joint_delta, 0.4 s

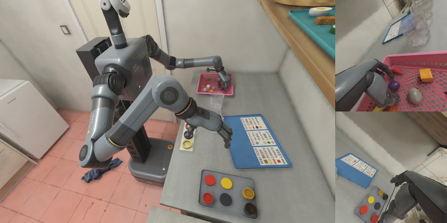R joints 11 66 17 129 67 -93 27, 500 -362 364, 1 0 -100, 100 8 1, 96, tips 17 -13 122, 29 106 123, 6 107 125, -18 107 121. L joints 14 38 -2 81 63 -69 -45, 582 386 21, 0 0 -100, -75 66 0, 27, tips 17 -17 124, 26 -76 125, 6 -44 75, -13 -40 66. Torso joints 699. Base. Camera 503 -676 780, -27 67 -69, 96 25 -13

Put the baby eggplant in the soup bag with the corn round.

Rt500500500 L500500500501500500500480t500485500i499513500m500500500r500500500
